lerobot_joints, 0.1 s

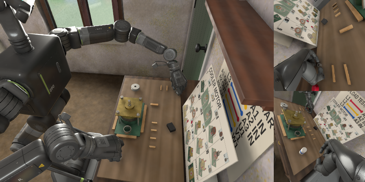R joints 119 81 -108 126 91 -58 11, 394 -274 164, 0 0 -100, 82 58 -1, 9, tips 17 30 106, 18 65 108, 6 43 74, -10 40 66, -21 39 59. L joints 89 34 -106 55 127 -45 -61, 641 218 11, 11 6 -99, -45 89 0, 9, tips 18 -30 107, 18 -65 108, 7 -43 74, -10 -40 66, -22 -40 59. Torso joints 290. Base. Camera 546 -530 744, -13 70 -70, 99 15 -3
{"right_j1.pos": 119.0, "right_j2.pos": 80.7, "right_j3.pos": -108.3, "right_j4.pos": 125.9, "right_j5.pos": 91.2, "right_j6.pos": -58.0, "right_j7.pos": 11.4, "right_grip.pos": 9, "right_thumb_x.pos": 16.9, "right_thumb_y.pos": 30.0, "right_thumb_z.pos": 106.1, "right_index_x.pos": 17.8, "right_index_y.pos": 64.6, "right_index_z.pos": 108.1, "right_middle_x.pos": 6.2, "right_middle_y.pos": 43.3, "right_middle_z.pos": 74.0, "right_ring_x.pos": -9.7, "right_ring_y.pos": 40.4, "right_ring_z.pos": 65.5, "right_little_x.pos": -21.5, "right_little_y.pos": 39.0, "right_little_z.pos": 59.1, "left_j1.pos": 89.4, "left_j2.pos": 33.7, "left_j3.pos": -106.3, "left_j4.pos": 54.6, "left_j5.pos": 127.0, "left_j6.pos": -45.1, "left_j7.pos": -60.7, "left_grip.pos": 10, "left_thumb_x.pos": 18.0, "left_thumb_y.pos": -29.8, "left_thumb_z.pos": 106.5, "left_index_x.pos": 17.5, "left_index_y.pos": -64.6, "left_index_z.pos": 107.6, "left_middle_x.pos": 6.6, "left_middle_y.pos": -43.2, "left_middle_z.pos": 74.2, "left_ring_x.pos": -9.7, "left_ring_y.pos": -40.1, "left_ring_z.pos": 66.2, "left_little_x.pos": -21.5, "left_little_y.pos": -39.5, "left_little_z.pos": 59.4, "t1.pos": 290.2, "forward.pos": 0.0, "left.pos": 0.0, "turn_left.pos": 0.0}

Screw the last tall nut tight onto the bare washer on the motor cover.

{"right_j1.pos": 119.0, "right_j2.pos": 80.7, "right_j3.pos": -108.3, "right_j4.pos": 125.9, "right_j5.pos": 91.2, "right_j6.pos": -57.9, "right_j7.pos": 11.4, "right_grip.pos": 9, "right_thumb_x.pos": 17.0, "right_thumb_y.pos": 29.9, "right_thumb_z.pos": 106.2, "right_index_x.pos": 18.4, "right_index_y.pos": 65.2, "right_index_z.pos": 108.1, "right_middle_x.pos": 6.2, "right_middle_y.pos": 43.3, "right_middle_z.pos": 73.6, "right_ring_x.pos": -9.7, "right_ring_y.pos": 40.4, "right_ring_z.pos": 65.4, "right_little_x.pos": -21.0, "right_little_y.pos": 39.0, "right_little_z.pos": 58.8, "left_j1.pos": 89.3, "left_j2.pos": 33.6, "left_j3.pos": -106.3, "left_j4.pos": 54.5, "left_j5.pos": 127.1, "left_j6.pos": -45.2, "left_j7.pos": -60.7, "left_grip.pos": 5, "left_thumb_x.pos": 18.0, "left_thumb_y.pos": -34.8, "left_thumb_z.pos": 106.5, "left_index_x.pos": 18.5, "left_index_y.pos": -59.6, "left_index_z.pos": 107.6, "left_middle_x.pos": 6.6, "left_middle_y.pos": -43.8, "left_middle_z.pos": 73.5, "left_ring_x.pos": -9.8, "left_ring_y.pos": -40.2, "left_ring_z.pos": 65.9, "left_little_x.pos": -21.5, "left_little_y.pos": -39.6, "left_little_z.pos": 59.2, "t1.pos": 290.2, "forward.pos": 0.0, "left.pos": -0.1, "turn_left.pos": 0.0}
